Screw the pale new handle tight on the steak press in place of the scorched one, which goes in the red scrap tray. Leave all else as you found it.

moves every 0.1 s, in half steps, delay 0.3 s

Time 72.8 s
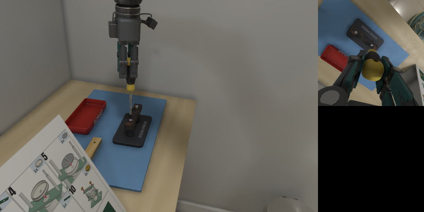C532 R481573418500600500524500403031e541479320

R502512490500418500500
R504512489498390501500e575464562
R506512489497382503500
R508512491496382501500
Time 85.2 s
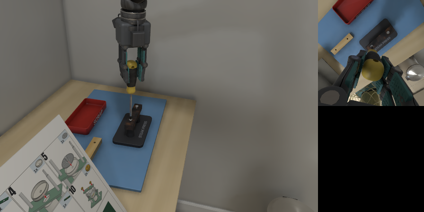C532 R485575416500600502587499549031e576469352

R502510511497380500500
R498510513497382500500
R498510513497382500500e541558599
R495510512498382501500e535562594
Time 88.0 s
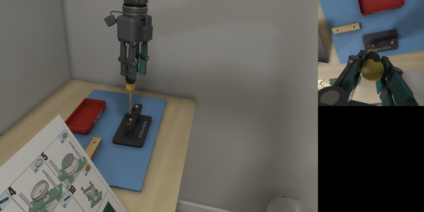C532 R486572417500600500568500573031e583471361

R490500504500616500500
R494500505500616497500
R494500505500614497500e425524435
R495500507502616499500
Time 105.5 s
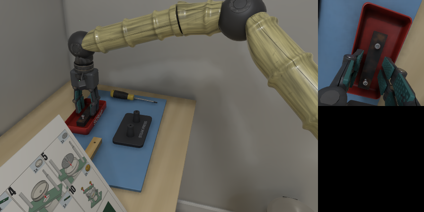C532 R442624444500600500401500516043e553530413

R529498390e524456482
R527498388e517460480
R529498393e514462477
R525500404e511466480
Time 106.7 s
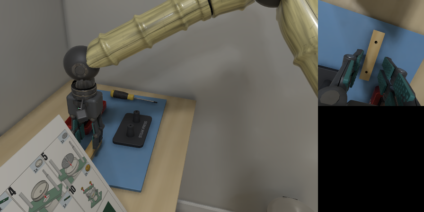C532 R456619395500600500401500516043e564508403

hold
R499520498
R499538498
R498544501
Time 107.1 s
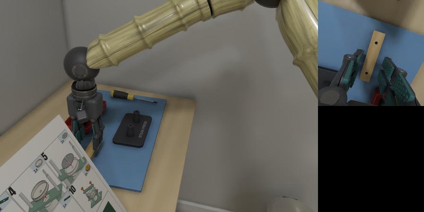C532 R456620395500600500401500516043e564508403

R498536501
R502528499
R502520499
R500512500
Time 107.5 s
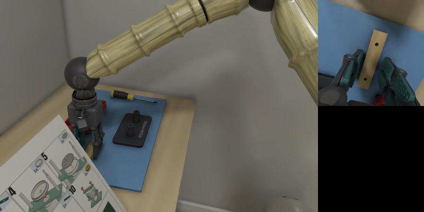C532 R455627395500600500401500516043e561510404

R499506498
hold
hold
hold
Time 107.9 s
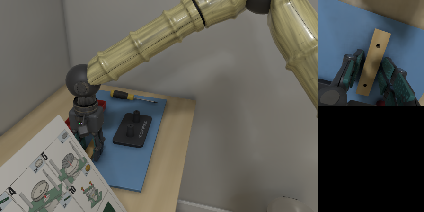C532 R456631395500600500401500516043e559512404

R500498500500500500460
R500498500500500500460
R500500500500500500460
hold
hold
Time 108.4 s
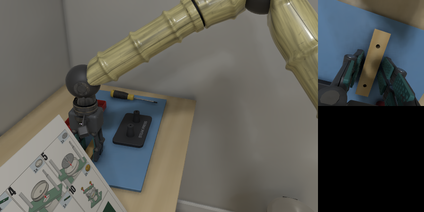C532 R455632395500600500401500516035e559512404

hold
R502480499
R502448499e520484499
R505424506e531478499
R513422521e538478501
R527442546e549488513
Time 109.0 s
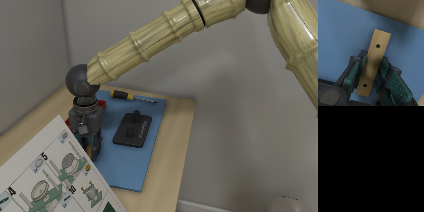C532 R455630395500600500401500516027e560511404

R548474573500502497500e559504528
R559496592
R561502598500500500500
R556500589
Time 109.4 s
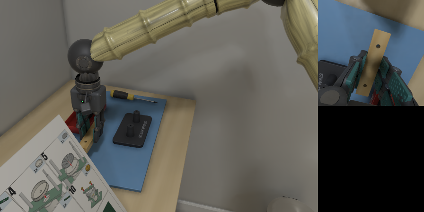C532 R458615400500600500401500516027e569507405

R550500576
R540500564e540514521
R527500546e529512518
R518502527502502499500e515508511
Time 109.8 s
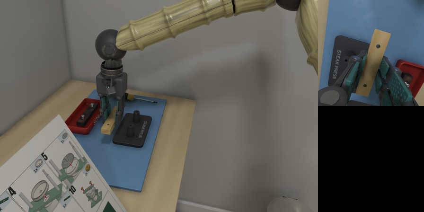C532 R471615420500600499401500516027e583511413

R506504510e505502503
hold
hold
hold
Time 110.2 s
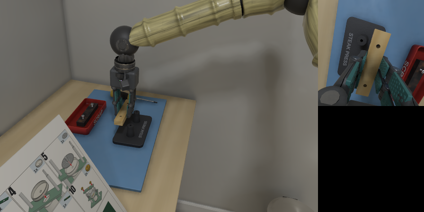C532 R478615430500600499401500517027e590513417

R522500494
R539502490500498500500
R537504491
R524508495
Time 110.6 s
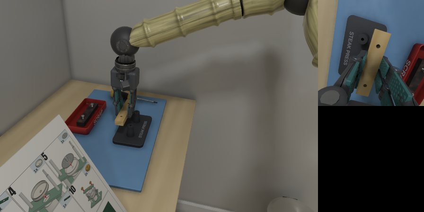C532 R478615431500600500401500517027e590513417

R511510498
R504508499
R502506499
R499506498
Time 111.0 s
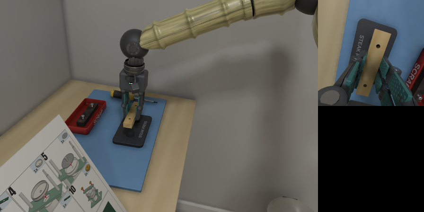C532 R485617429500600500401500516027e596513417

hold
hold
R499504498500500500515
hold
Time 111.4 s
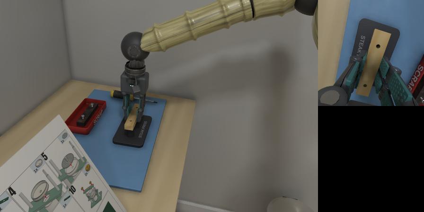C532 R486618429500600500401500516027e596513418

R500502500
hold
R502486499
R500466497
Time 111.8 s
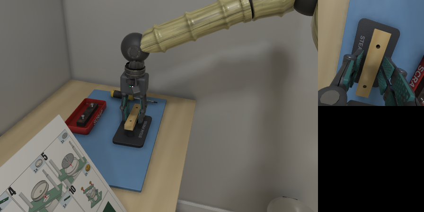C532 R486619430500600500401500516043e596513418

R486454505
R460454519
R431468534e444510496
R412486545
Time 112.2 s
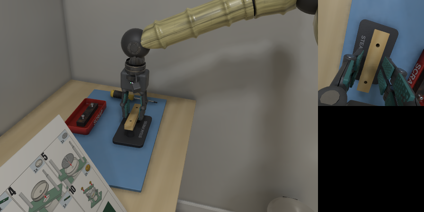C532 R486614430500600500401500516043e597512417

R403498550
R399500551
R399502551
R399502551e399550490
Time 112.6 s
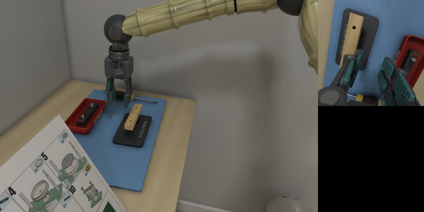C532 R470609437501600499401501516043e586514416

R413514544
R443534529
R472540514
R491534505
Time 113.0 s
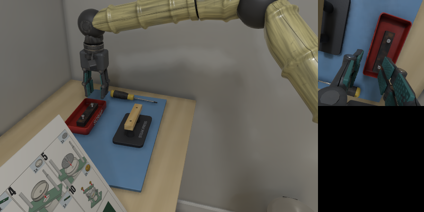C532 R451609447501600499401501516043e563522414

R498522501
R502514499
hold
hold
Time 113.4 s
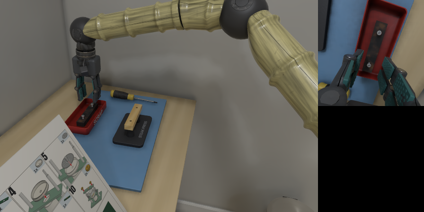C532 R443617451500600499401500516043e553530413

hold
R499518498500500500482
R498534501
R498536501
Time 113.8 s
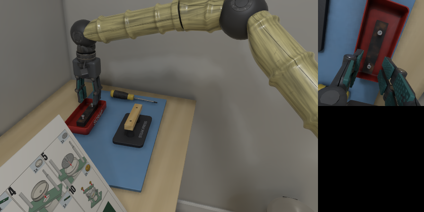C532 R443618451500600500401500516043e553530413

R500522500
R500508497
R500502497
hold
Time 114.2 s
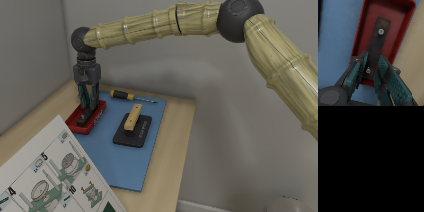C532 R442624452500600499401500516025e552532414

hold
R500498500501500502476
hold
hold
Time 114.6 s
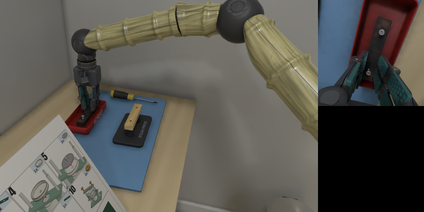C532 R443625451500600499401500516025e552533414

hold
R500496497
R500484497
R499470498
R499446498
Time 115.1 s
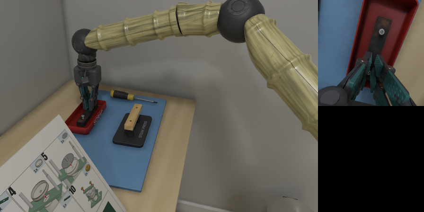C532 R443625451500600500401500516010e553532414

R502428499e510478494
R506420498e515474492
R516426494e520468493
R545448479e552458502
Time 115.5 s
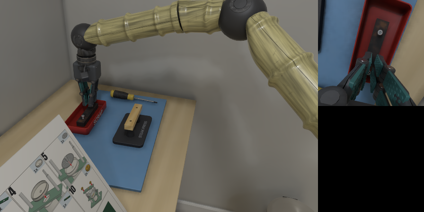C532 R442619451499600500401499516010e553530413

R580474464e587452512
R601490460e604456516
R602496459e605464514
R601500457e601470513
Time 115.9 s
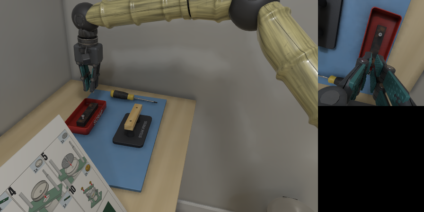C532 R447604449500600500401499516010e560522412

R601500457e599476510
R591500461e589482507
R576504468e573490505
R550508478e546496505
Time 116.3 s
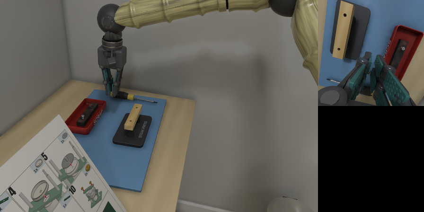C532 R469603441499600501401499516010e584513415

R526512488
R510508496
R502506499
hold
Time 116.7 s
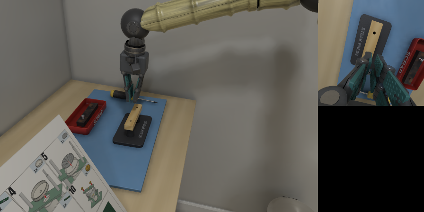C532 R484603435499600501401499516010e600511417

hold
hold
R501510504
R504518510
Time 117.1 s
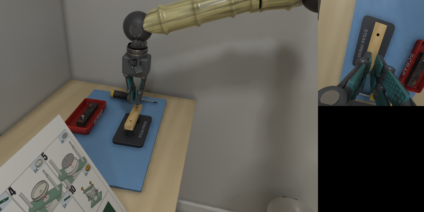C532 R486605434500600500401500516010e601511417

R502520509
R500514503
R500508497501500502500
hold
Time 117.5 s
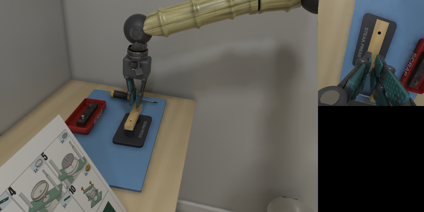C532 R487608436500600500401500516010e601512417

hold
hold
R497506500
R497514500
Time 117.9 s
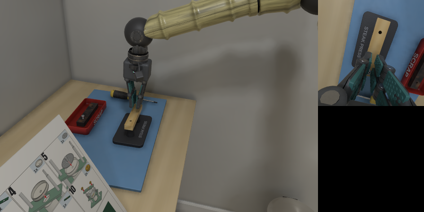C532 R487609435499600500401499516010e601512418

R499518498
R500516497
R500510497
R500508500
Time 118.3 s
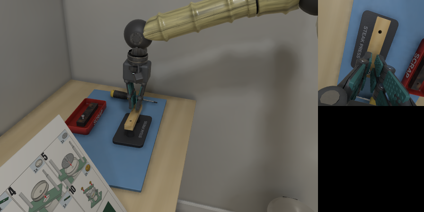C532 R487611436499600500401499516010e600513418

hold
hold
hold
R499498498500500500515
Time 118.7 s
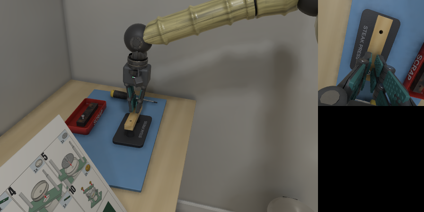C532 R487614436499600501401499516010e599514419

hold
hold
hold
R502492499
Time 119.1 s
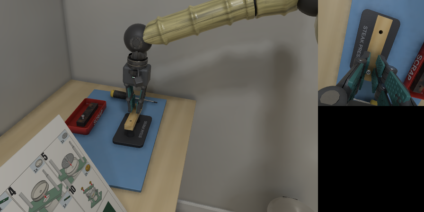C532 R487614436499600500401499516023e599514419

R502476499
R479470497
R438478493499500498500e442500492
R407492488e409506487
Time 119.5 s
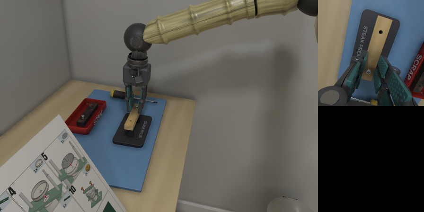C532 R487613436499600500401499516025e599513418

R397500489e399508482
R397498489e399512479
R394496489e401516478
R394500489e401520475
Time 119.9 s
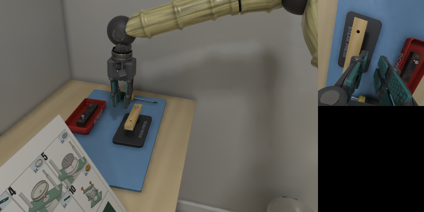C532 R472609434500600499401501516025e588513416

R396504490e403526474
R416514491e418530479
R445532492e445528489
R475540498e473522500
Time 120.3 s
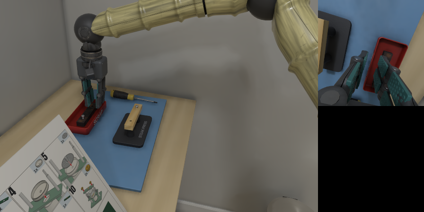C532 R450609432501600499401501516025e566516411

R493532501
R500520500
R502510499
R500504500
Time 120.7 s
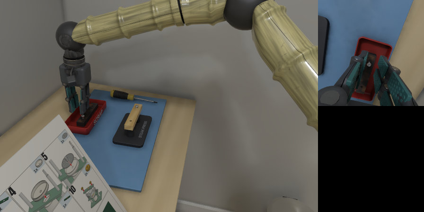C532 R439616431500600499401500516025e553523408

hold
hold
hold
R502516499
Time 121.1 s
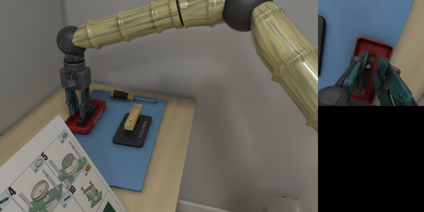C532 R439618430500600500401500516025e552524409

R502534499
R500536500
R500524500
R500510497
R500502497
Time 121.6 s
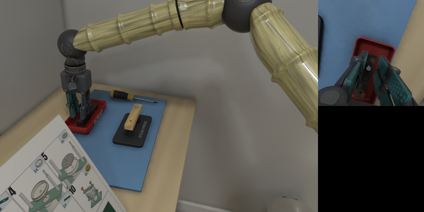C532 R439622430500600500401500516025e552525409

hold
hold
R500500500500500500476
hold
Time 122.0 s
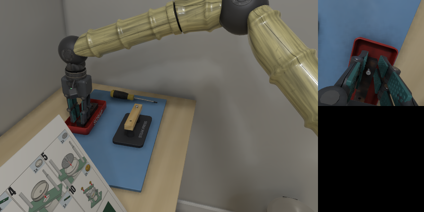C532 R439625430500600500401500516025e551526410

hold
hold
R502490499
R500478500
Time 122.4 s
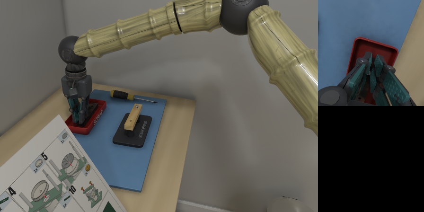C532 R439625431500600500401500516010e551526410

R499458498
R500438497
R503422497502500499500e516474491
R507418496
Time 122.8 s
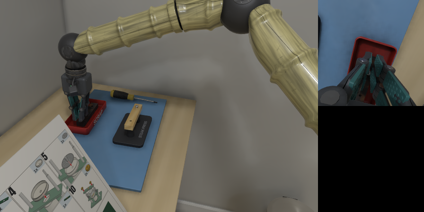C532 R439622431500600500401500516009e552525409

R529438488
R564464473
R592482462
R602492459
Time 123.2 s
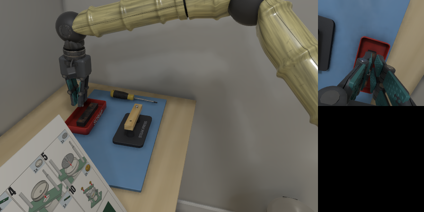C532 R441606430500600500401500516009e555520407

R601498457e598470515
R601502457
R595500460
R583500465
